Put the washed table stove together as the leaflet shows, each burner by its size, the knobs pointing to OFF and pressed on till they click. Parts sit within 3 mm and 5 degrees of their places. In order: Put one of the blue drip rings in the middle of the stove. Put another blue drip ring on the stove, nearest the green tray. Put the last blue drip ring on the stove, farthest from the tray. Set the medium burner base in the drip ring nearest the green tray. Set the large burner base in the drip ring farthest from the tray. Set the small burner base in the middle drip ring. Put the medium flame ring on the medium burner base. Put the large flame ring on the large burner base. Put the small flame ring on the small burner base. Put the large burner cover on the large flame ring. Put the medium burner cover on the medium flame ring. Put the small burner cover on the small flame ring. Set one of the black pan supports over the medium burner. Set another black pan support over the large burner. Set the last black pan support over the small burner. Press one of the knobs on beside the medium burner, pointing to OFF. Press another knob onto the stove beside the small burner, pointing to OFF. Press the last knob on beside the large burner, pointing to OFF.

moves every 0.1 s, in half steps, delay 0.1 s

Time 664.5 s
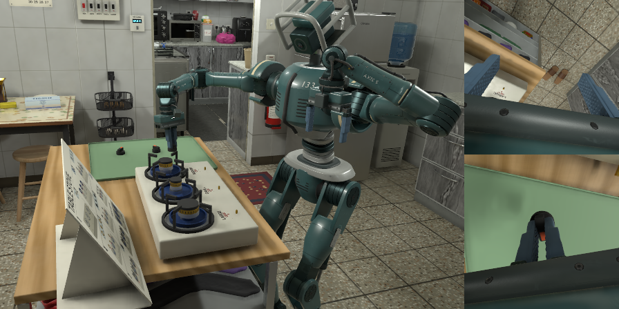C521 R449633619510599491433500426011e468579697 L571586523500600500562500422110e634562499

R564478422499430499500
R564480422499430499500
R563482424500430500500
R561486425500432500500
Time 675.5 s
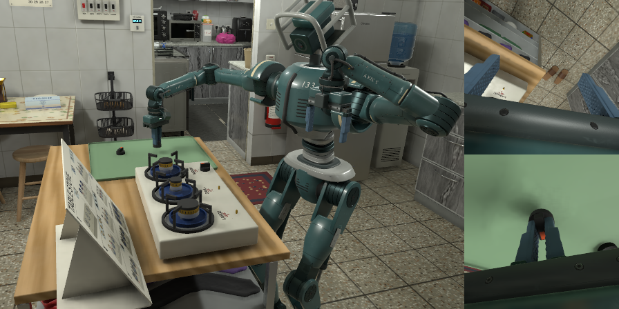C521 R426644662500600500446499416011e480577714 L571586523500600500562500422110e634562499

R553452408501478499500
R559462397501476499500
R559470397500476500500
R561476396499476499500e460498447
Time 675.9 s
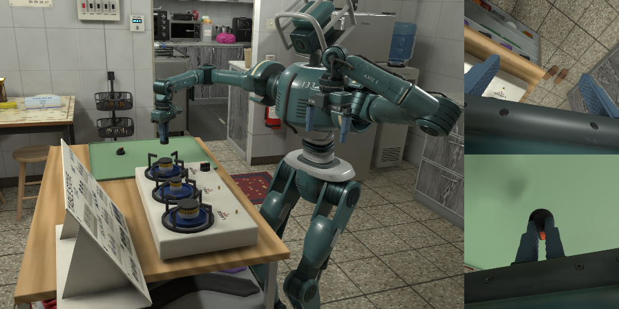C521 R437634642500600501461500408011e476577709 L571586523500600500562500422110e634562499

R562482394499476499500
R561486396500476500500
R562488394500476500500
R562488394499476499500
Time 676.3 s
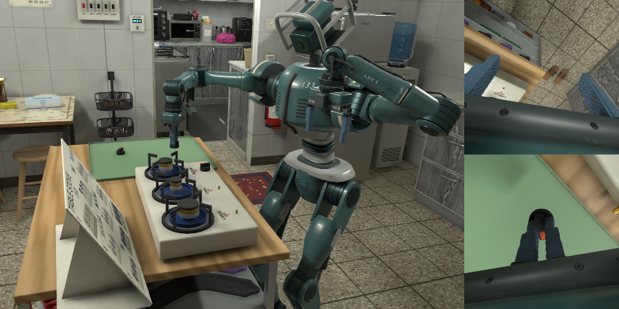C521 R451630619499600501478500402011e467577695 L571586523500600500562500422110e634562499

R562488394499476499500
R562488394500476500500e474498397
R564488393500476500500e480492392
R562490394499476499500
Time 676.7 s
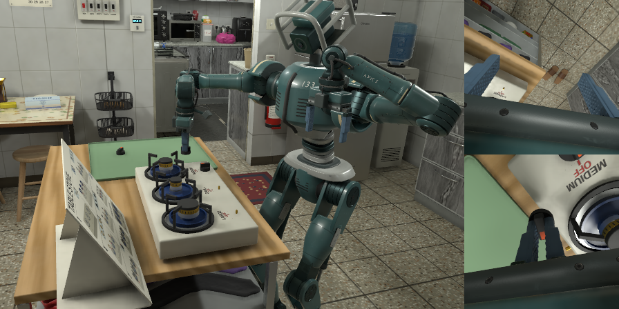C521 R465627596500600501496501400011e460578674 L571586523500600500562500422110e634562499

R562488394499476499500
R562486394500476500500
R562492394499476501500
R561498396497476500500
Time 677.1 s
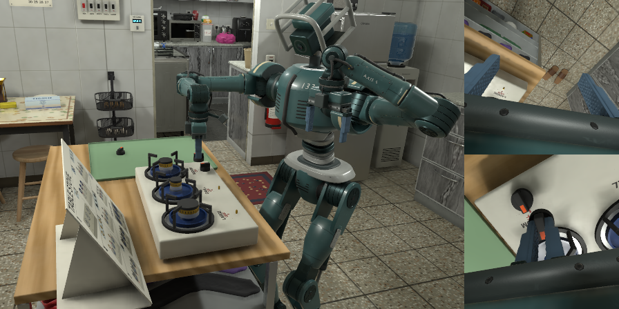C521 R477625576500600501512501401011e460577648 L571586523500600500562500422110e634563499

R558504398499476499500
R549516415500480500500
R537526434499484501500
R521532461497490500500
